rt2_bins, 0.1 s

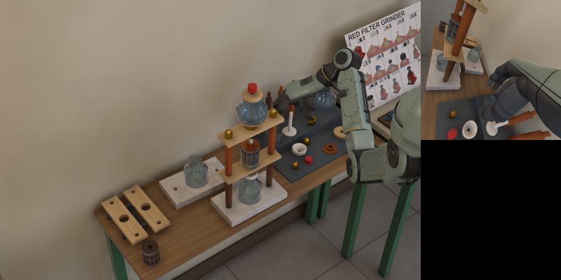R 604 -246 190, 6 13 -99, 74 66 13, 58, tips 19 18 149, 31 94 150, 8 94 150, -13 48 79. Base. Camera -292 994 1509, 53 -51 -68, -71 -71 -2

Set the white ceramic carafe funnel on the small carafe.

0 127 122 114 123 130 142 126 128 128 128 128 128 128 128 128 128 128 128 128 128 128 128
